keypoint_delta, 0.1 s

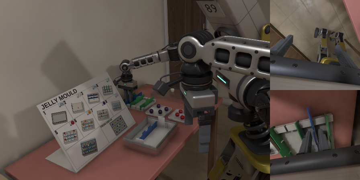R -88 609 1337, 0 100 0, -81 0 58, 18. L 117 331 508, 0 100 0, -7 0 100, 110. Base. Camera 647, -3 38 92, 100 8 0

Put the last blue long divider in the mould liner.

R500500500486499510514499490 L500500500 B500500500
